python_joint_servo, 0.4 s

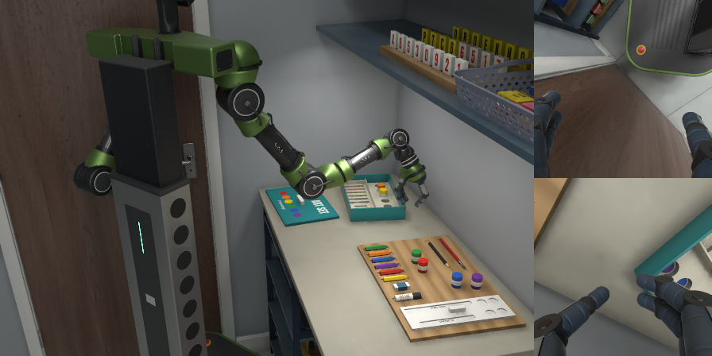R joints 29 28 82 -28 -85 -123, 583 -546 941, 10 6 -99, -4 100 5, 29, tips 0 -23 145, 12 23 147, -12 22 147. L joints 1 -48 125 0 -104 -1, 128 221 768, 21 0 -98, -98 0 -21, 126, tips 0 75 145, 12 -74 147, -12 -74 147. Torso joints 652. Base. Camera -1103 -1330 1857, 69 60 -41, 64 -77 -4
right.servo_j([0.510, 0.496, 1.433, -0.492, -1.490, -2.150])
right.gripper.move(0.029)
right.move_thumb(0.000, -0.023, 0.145)
right.move_index(0.012, 0.023, 0.147)
right.move_middle(-0.012, 0.022, 0.147)
left.servo_j([0.015, -0.844, 2.182, -0.007, -1.823, -0.016])
left.gripper.move(0.126)
left.move_thumb(0.000, 0.075, 0.145)
left.move_index(0.012, -0.074, 0.147)
left.move_middle(-0.012, -0.074, 0.147)
torso.move(0.652)
base.move(0.000, 0.000, 0.000)

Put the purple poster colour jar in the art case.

right.servo_j([0.757, 0.516, 1.397, -0.475, -1.431, -2.280])
left.servo_j([0.013, -0.843, 2.182, -0.006, -1.824, -0.014])
